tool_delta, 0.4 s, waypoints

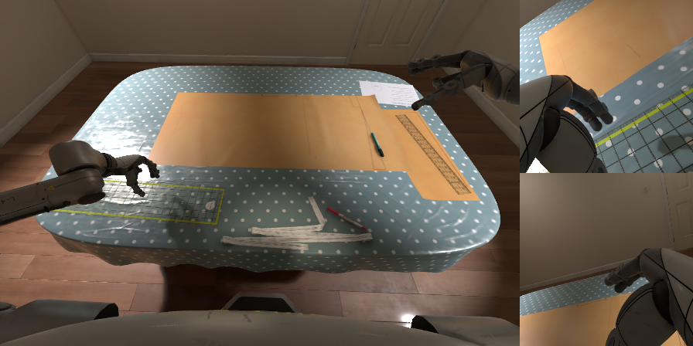R 354 259 441, -76 57 32, 30 -13 95, 104, tips 9 -10 133, 26 112 135, 7 113 135, -11 43 71. L -370 580 386, 12 98 -14, -10 -12 -99, 64, tips 12 -11 134, 26 -91 135, 7 -91 135, -11 -43 72. Camera 663, 0 80 60, 100 0 0

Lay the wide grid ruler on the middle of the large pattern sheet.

R500500500t500500500i500500500r500500500 L439496490495485497501t500501500i500500500m500500500r500500500
